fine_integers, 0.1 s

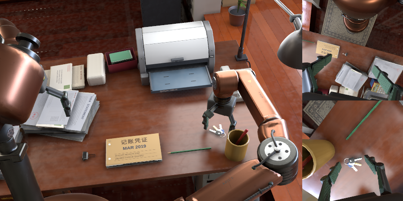R 620 -533 773, 0 0 -100, 53 85 0, 88. L 494 58 1100, 0 0 -100, 0 100 0, 138. Camera -160 -258 1810, 69 -1 -73, -9 -99 -7
61997,-53305,77256,8617,30192,23,8793,49427,5768,110038,9,-31406,16,13800

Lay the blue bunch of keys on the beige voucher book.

62018,-53328,75657,8618,30173,36,8794,49428,5773,110043,-3,-31407,14,13800
